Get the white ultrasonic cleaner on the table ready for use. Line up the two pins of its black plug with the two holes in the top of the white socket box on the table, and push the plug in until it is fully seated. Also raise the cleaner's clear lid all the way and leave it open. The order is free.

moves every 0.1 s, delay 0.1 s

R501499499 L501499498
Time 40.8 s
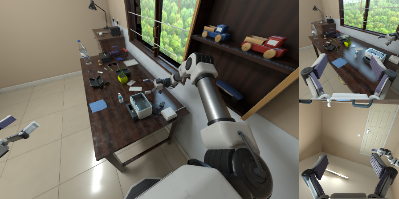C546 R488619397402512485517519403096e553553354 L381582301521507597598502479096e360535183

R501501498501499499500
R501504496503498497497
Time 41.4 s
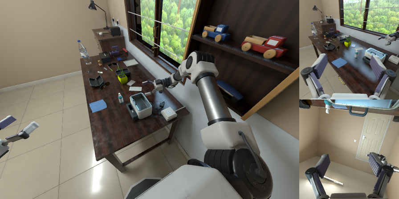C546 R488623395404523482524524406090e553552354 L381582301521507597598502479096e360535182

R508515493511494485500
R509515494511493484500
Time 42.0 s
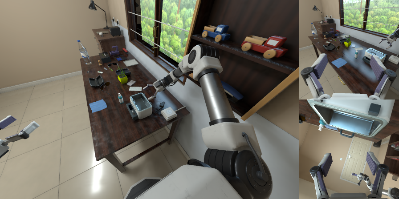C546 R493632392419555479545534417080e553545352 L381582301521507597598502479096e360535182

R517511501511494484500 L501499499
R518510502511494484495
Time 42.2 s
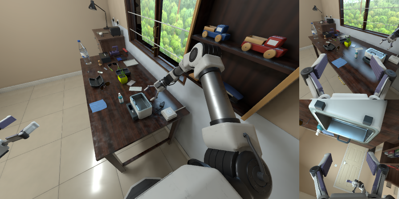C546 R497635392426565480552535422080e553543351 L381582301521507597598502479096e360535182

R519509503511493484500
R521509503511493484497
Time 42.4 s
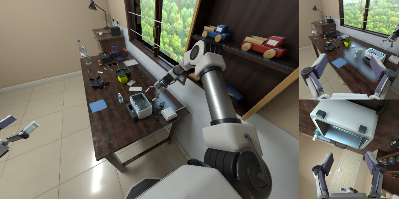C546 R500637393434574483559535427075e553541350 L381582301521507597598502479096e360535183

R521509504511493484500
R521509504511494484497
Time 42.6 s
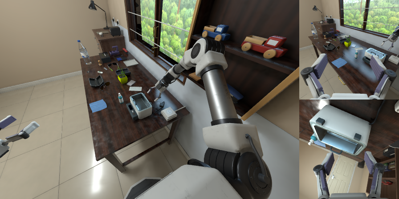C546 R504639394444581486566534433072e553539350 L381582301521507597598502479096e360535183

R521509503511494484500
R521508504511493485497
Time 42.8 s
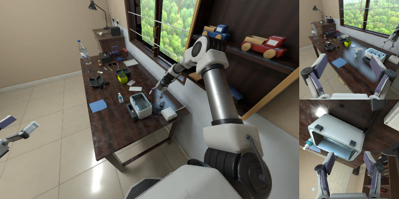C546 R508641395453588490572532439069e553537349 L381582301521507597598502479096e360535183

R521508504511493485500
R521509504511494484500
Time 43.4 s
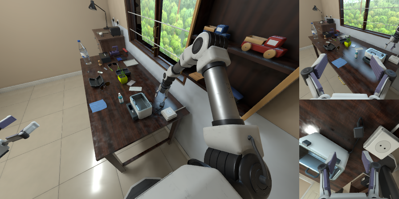C546 R521647398482598507588519456061e552533347 L381582301521507597598502479096e360535183

R516506503508495488500
R511504502506497491500
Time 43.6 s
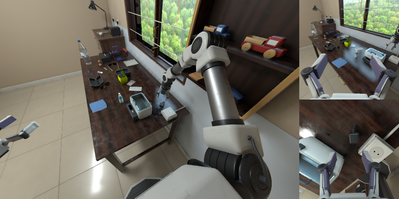C546 R524648399490599513591514461061e551533347 L381582301521507597598502479096e360535183

R507503500504499494500
R504501499
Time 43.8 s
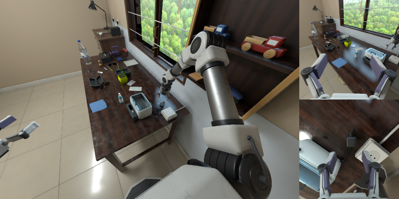C546 R526649399495599516592511463061e550533347 L381582301521507597598502479096e360535183

hold
hold
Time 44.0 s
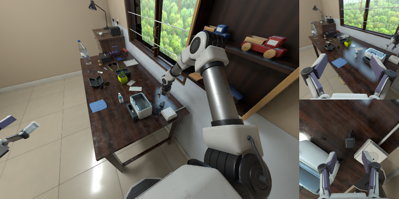C546 R527649399497598517592510463061e550533347 L381582301521507597598502479096e360535183

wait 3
R502499498
hold
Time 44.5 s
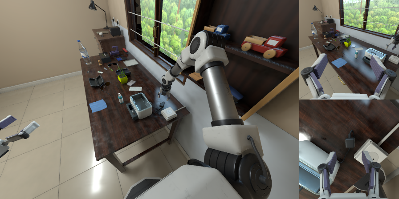C546 R527649399497598517592509463061e550533347 L381582301521507597598502479096e360535183

hold
hold
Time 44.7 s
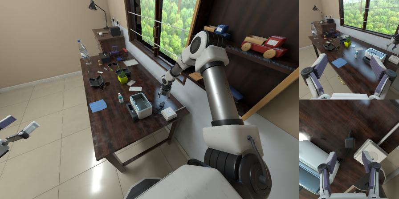C546 R527649399497598517592509463061e550533347 L381582301521507597598502479096e360535183

R501505500496500500500
R501513503492499501500
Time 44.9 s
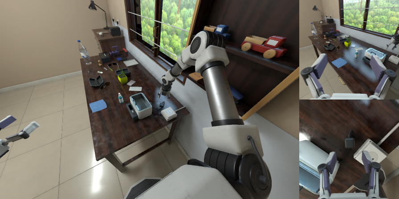C546 R527649399497599517592509463061e550533347 L381582301521507597598502479096e360535183

R500522506487499502500
R500528508484499502500
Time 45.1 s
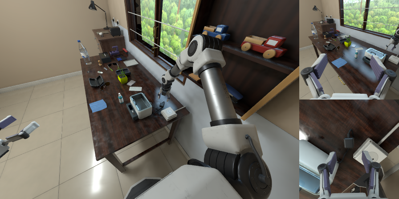C546 R527652400496599510593507463061e549536349 L381582301521507597598502479096e360535183

R500531508482499502500
R500531507483499502500
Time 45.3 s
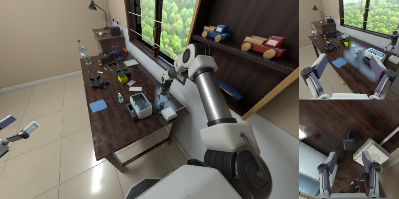C546 R527658402495600498593503463061e546543351 L381582301521507597598502479096e360535183

R499527503489499502500
R499524499495499502500
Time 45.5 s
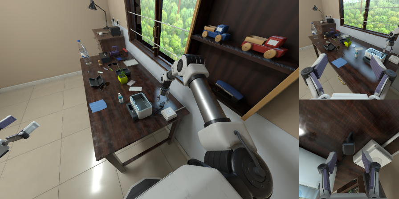C547 R527665403494599486593500463061e543554354 L381582301521507597598502479096e360535183

R499520496
R500518496
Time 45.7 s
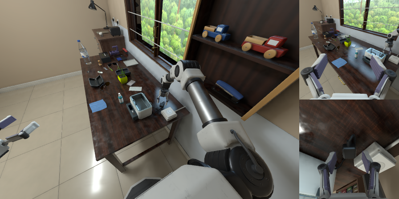C547 R526670403493598483593500464061e542561355 L381582301521507597598502479096e360535182

R500511497
hold
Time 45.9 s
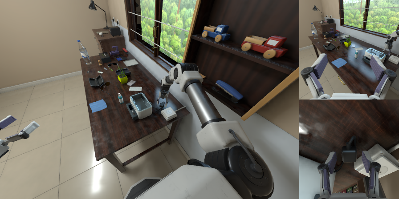C546 R526673403493598483593500464061e541564355 L381582301521507597598502479096e360535183

hold
R501499499500500500460
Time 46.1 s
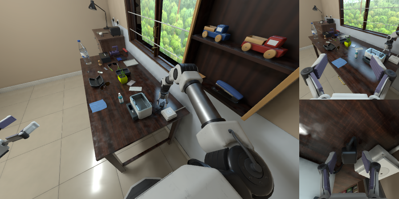C547 R526674402493598483593500464061e541565355 L381582301521507597598502479096e360535183

R501499499500500500460
R501499500500500500460
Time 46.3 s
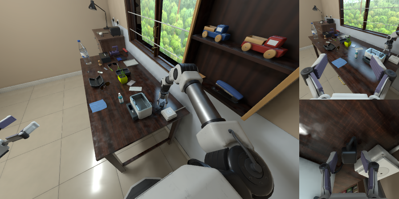C546 R526674402493598483593500464048e541565355 L381582301521507597598502479096e360535183

R501499500500500500463
hold
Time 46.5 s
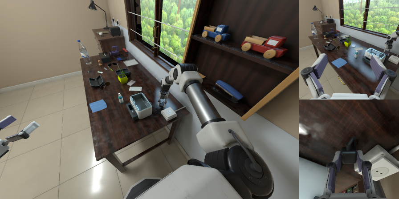C546 R526674403493598483593500464035e541565355 L381582301521507597598502479096e360535183

hold
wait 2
R499491498
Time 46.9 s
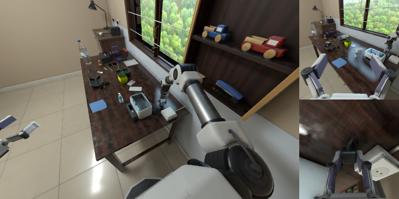C546 R526674403493598483593500464035e541565355 L381582301521507597598502479096e360535183

R498483497500499500500
R497478496500495500500
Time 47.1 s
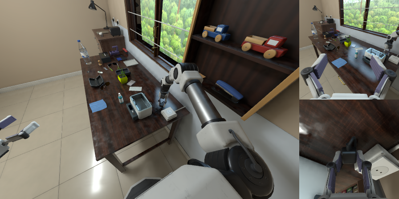C547 R526672402493598483593500464035e541564355 L381582301521507597598502479096e360535182

R497479495500490500500
R497481494500484500500
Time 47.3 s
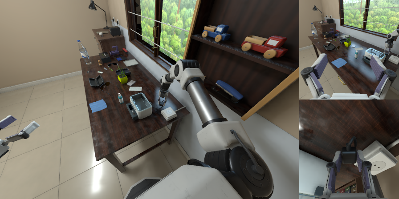C546 R525668402494598483595500468035e541560355 L381582301521507597598502479096e360535183

R498485493500481499500
R498487493500480499500
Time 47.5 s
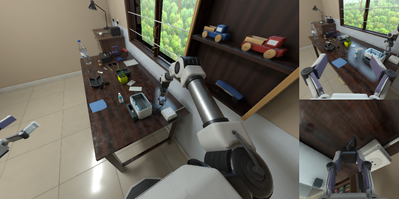C546 R524664401496598483598501480035e541557354 L381582301521507597598502479096e360535183

R497487493499480500500
R498487493499480500500
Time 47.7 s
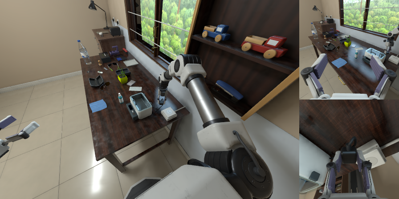C547 R524662399499599483600500493035e540554353 L381582301521507597598502479096e360535183

R498488494499481500500
R498489495500484499500
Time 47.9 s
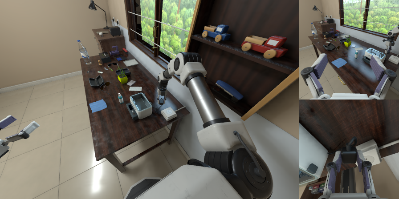C547 R523659398501598482600500507035e539552353 L381582301521507597598502479096e360535183

R499492495500489499500
R500495497500494500500
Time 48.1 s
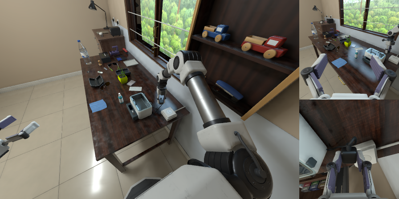C546 R523658397504598482598499518035e538550352 L381582301521507597598502479096e360535183

hold
hold
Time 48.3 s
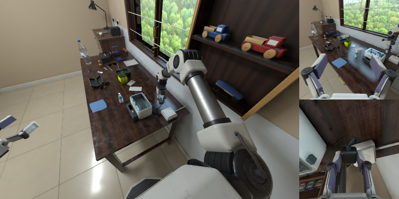C546 R523657397504598482598499521035e538549352 L381582301521507597598502479096e360535183

hold
R501499498500496500500
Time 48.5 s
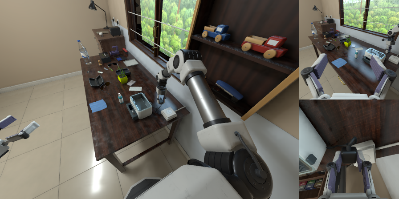C547 R522657397504598482598499521035e538549352 L381582301521507597598502479096e360535183

R502498496500491500500
R503497495500486500500
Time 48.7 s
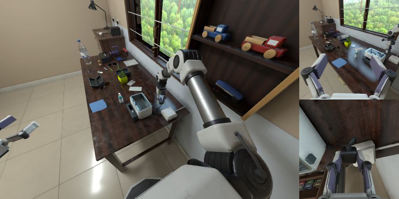C547 R523657397505598482597499524035e538549352 L381582301521507597598502479096e360535183

R504496494500483500500
R504496493500480500500
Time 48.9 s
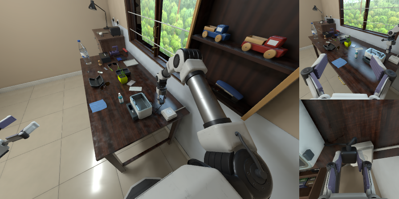C546 R523657396507598483594499534035e538548351 L381582301521507597598502479096e360535183

R505496493499480499500
R505496493499480499500
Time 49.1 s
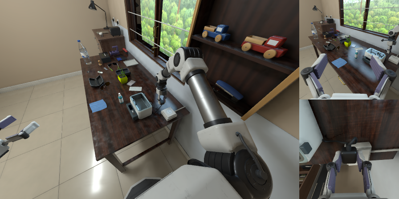C547 R524656394509598484588499547035e537546351 L381582301521507597598502479096e360535183

R504497493499480500500
R504497493500479500500
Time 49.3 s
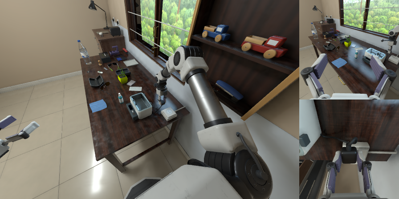C546 R525655393512598485581499559035e537545350 L381582301521507597598502479096e360535183

R505496493500479500500
R505496493500480499500
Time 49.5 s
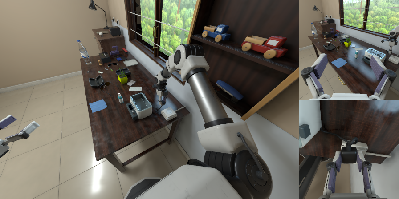C547 R525655392514598487571499570035e537543350 L381582301521507597598502479096e360535183

R506497493500480499500
R506498494500480500500
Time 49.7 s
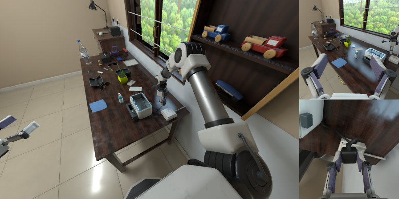C546 R526654391516598489561499580035e537541349 L381582301521507597598502479096e360535183

R507499493499480500500
R508500493499480500500
